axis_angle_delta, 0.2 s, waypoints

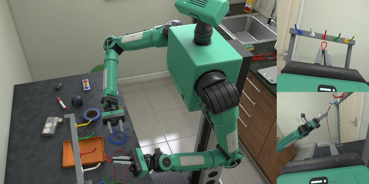R 454 66 312, 2 100 -1, 100 -2 0, 41. L 499 301 415, 92 2 40, 2 -100 1, 7. Base. Camera 560 942 1309, -18 -74 -65, -97 24 -1

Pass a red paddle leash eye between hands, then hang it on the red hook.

right position: 0.0 0.1 -0.1
left position: 0.0 0.1 0.0; gripper: 0.0
base: 0.0 0.0 0.0
